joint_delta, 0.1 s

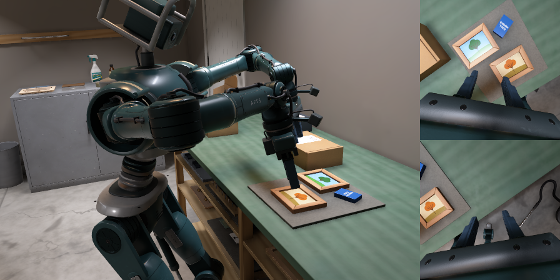R joints 105 46 -99 116 87 -82 58, 452 -168 191, 25 1 -97, 19 -98 4, 50. L joints 109 47 -103 116 89 -80 57, 449 169 190, 24 0 -97, -21 -98 -5, 50. Torso joints 410. Base. Camera 487 -1004 560, -26 92 -30, 97 26 -5

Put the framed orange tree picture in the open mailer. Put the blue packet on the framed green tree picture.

R500500500500500500499500 L500499500500500500500500 B500501500
